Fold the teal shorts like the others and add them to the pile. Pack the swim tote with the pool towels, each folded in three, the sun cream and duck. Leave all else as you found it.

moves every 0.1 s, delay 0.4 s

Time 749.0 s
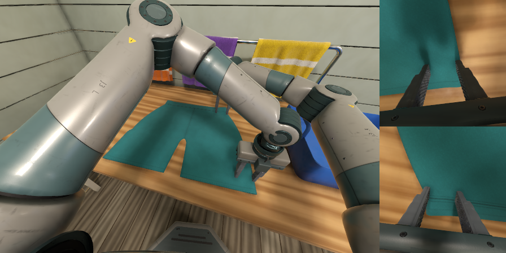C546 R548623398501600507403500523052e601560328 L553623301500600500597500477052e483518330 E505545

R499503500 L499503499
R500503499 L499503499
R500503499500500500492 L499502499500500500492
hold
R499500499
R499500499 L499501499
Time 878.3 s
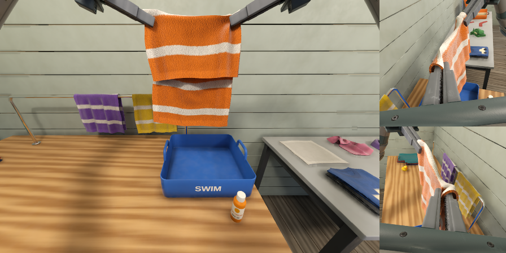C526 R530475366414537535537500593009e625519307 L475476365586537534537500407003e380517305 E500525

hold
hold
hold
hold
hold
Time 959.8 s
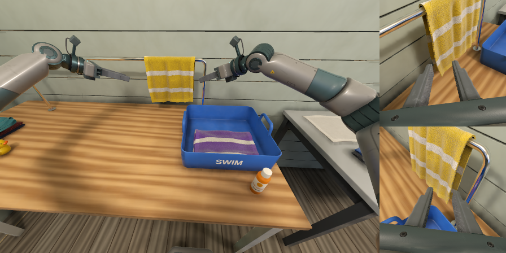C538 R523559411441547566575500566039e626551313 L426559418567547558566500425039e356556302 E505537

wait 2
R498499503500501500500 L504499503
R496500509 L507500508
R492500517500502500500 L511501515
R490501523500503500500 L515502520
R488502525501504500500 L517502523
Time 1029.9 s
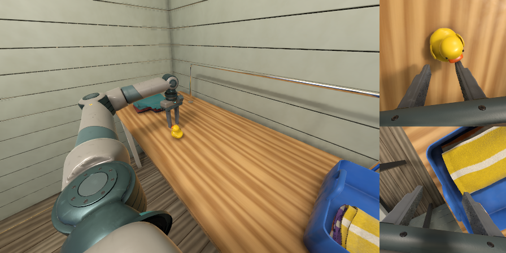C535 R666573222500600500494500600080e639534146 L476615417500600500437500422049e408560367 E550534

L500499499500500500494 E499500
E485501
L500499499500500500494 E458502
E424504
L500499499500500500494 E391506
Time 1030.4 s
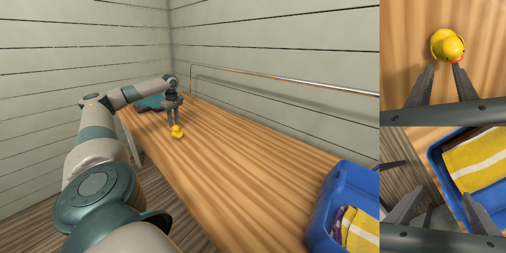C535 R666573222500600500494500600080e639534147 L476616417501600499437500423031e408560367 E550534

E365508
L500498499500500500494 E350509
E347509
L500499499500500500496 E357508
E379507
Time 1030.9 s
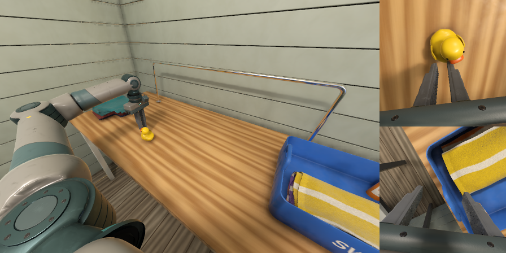C536 R656572285500600500456500590080e660534205 L406615394501600500471500404019e362559322 E528535

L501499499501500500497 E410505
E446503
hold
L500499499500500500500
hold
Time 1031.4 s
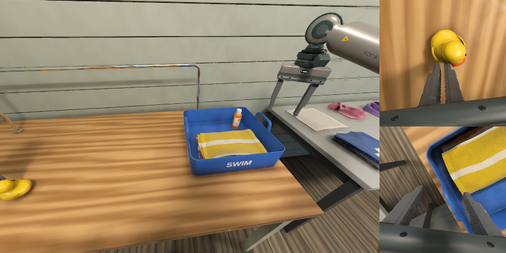C538 R582571372500600500408500540080e638533314 L322614293501600500540500408000e335559209 E487538

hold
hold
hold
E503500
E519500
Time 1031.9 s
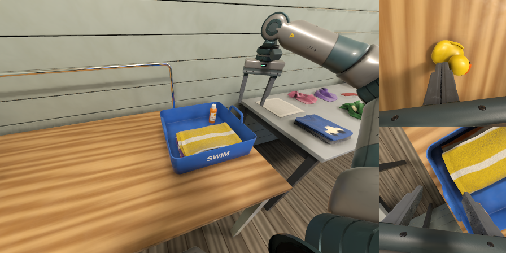C539 R569571379500600500405500531080e630533326 L317614276501600501548500412000e338558194 E482538

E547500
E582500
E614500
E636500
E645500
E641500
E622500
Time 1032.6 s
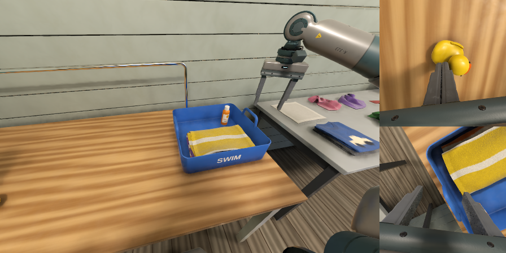C539 R598571362500600500413500550080e647533298 L331614313501600500529500404000e334558228 E494538

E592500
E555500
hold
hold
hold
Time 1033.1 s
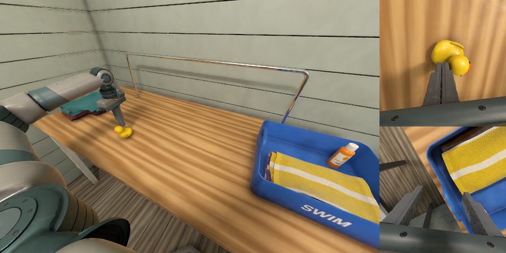C539 R661571268500600500466500594080e657533188 L425614403501600500460500408000e373558337 E534538

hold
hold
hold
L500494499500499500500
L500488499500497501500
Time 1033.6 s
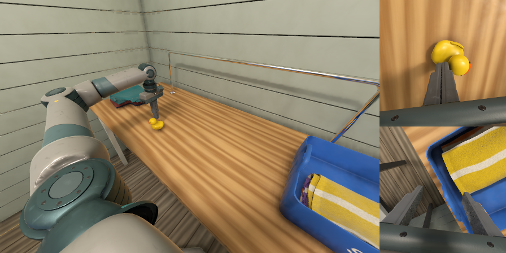C539 R665571246500600500480500598080e650533167 L450614412501600500448500415000e389558353 E542538

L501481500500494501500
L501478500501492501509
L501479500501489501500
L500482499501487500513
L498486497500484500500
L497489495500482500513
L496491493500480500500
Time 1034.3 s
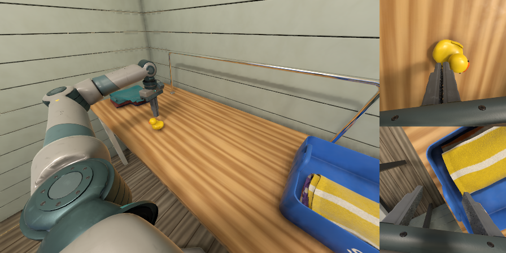C539 R665571246500600500480500598080e650533167 L450608413500600500454500411008e390558354 E542538

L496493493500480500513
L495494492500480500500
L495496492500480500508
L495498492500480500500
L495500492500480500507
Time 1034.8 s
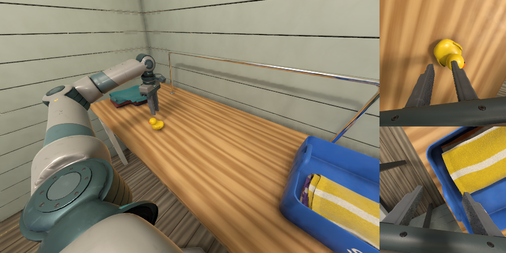C539 R665571246500600500480500598080e650533167 L449603411500600500478500402047e390557354 E542538

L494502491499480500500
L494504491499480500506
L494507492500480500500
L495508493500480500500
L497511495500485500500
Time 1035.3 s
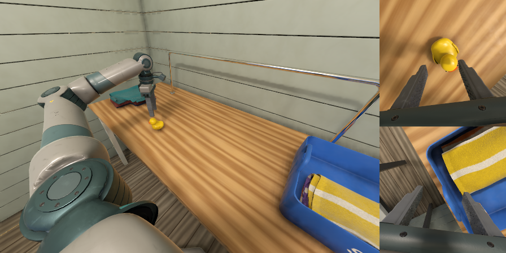C539 R665571246500600500480500598080e650533167 L447603408500600501508501400062e387557351 E542538

L499513497500490500500
L500516498
L500519499
L499521499
L499522499
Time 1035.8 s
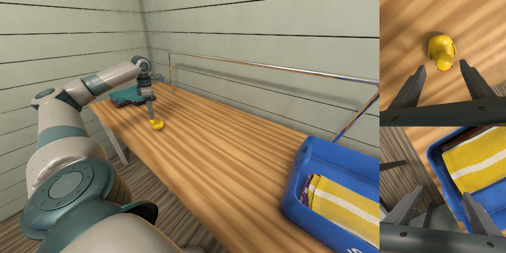C539 R665571246500600500480500598080e650533167 L445606406500600500535500406068e385558349 E542538

L499519499
L500515499
L500508499
hold
hold
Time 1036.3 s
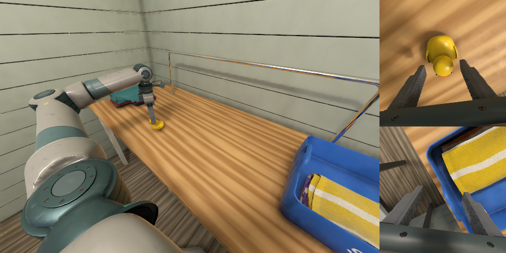C539 R665571246500600500480500598080e650533167 L445615406499600500537500407068e384559348 E542538

hold
hold
hold
L500499500
hold
L500500500
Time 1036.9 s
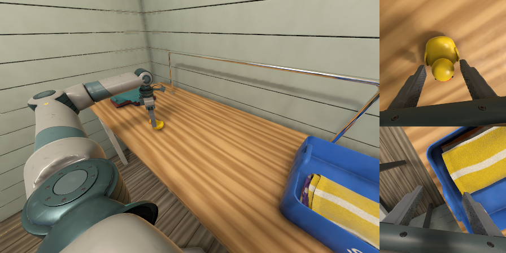C539 R665571246500600500480500598080e650533167 L445618406500600500537500407068e383559348 E542538

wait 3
L500499499500500500496
L500500498
L500500498500500500496
hold
L499499499500500500496
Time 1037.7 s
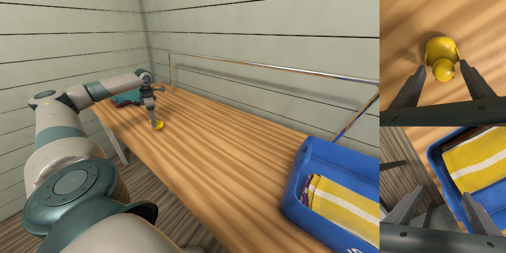C539 R665571246500600500480500598080e650533167 L445619406500600500537500407064e384559348 E542538

hold
L500499499500500500496
L500499499
L500499499500500500496
hold
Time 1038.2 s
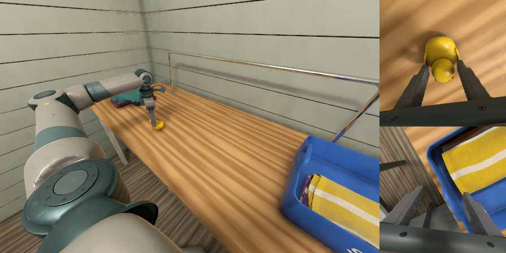C539 R665571246500600500480500598080e650533167 L445619406499600500537500407056e384559348 E542538

L500499499500500500496
hold
L500499499501500500496
hold
L499499499500500500496
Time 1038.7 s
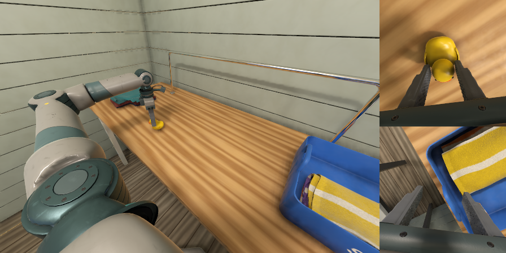C539 R665571246500600500480500598080e650533167 L445619406499600500537500407044e384559348 E542538

hold
L500499499500500500496
L500499499
L500499499500500499505
L500499499500500499500
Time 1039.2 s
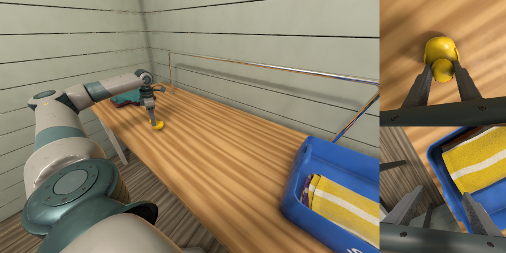C539 R665571246500600500480500598080e650533167 L445619406499600500537500407042e384559348 E542538

hold
hold
L500497499
L499494499
L499489499
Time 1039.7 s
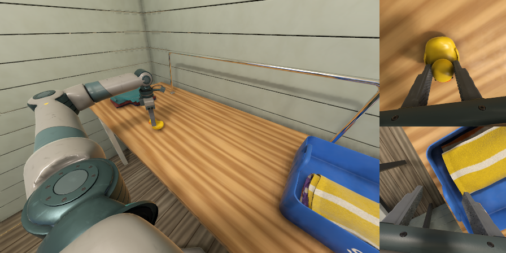C539 R665571246500600500480500598080e650533167 L446619406500600500537500407042e383559348 E542538

L499486499
L500486499
L500488499
L500492499
L500495499
hold
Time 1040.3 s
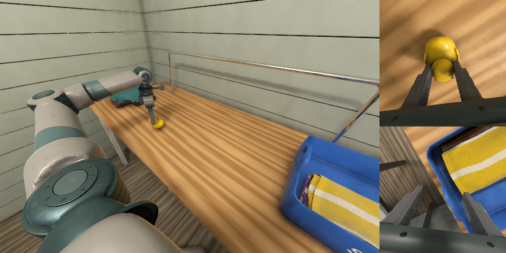C539 R665571246500600500480500598080e650533167 L445615405500600500537500407042e383559348 E542538

hold
hold
L506499498
L512499496
L522499493
L529499491
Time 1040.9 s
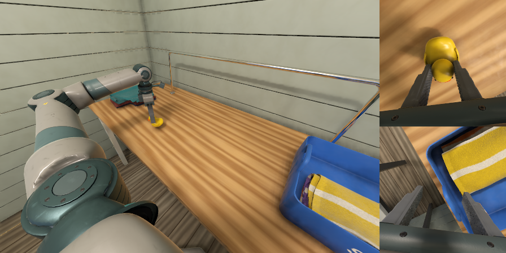C539 R665571246500600500480500598080e650533167 L445614405500600500537500407042e384558348 E542538

L534499490
L534499490
L534498489
Re500499501 L534498489e520497516
L535498489
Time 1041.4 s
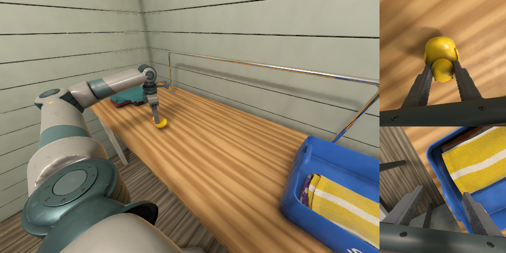C539 R665571246500600500480500598080e650533167 L454614403500600500537500407042e388559352 E542538

L535498490
L534499490
L534499490
L534499490
L534498489
